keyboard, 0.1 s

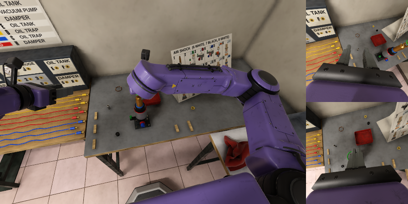R -41 387 362, -13 79 61, 98 0 20, 2. L -325 362 331, 23 61 76, 95 0 -30, 39. Base. Camera 652, 0 80 60, 100 0 0

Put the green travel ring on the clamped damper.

R> f1 x2
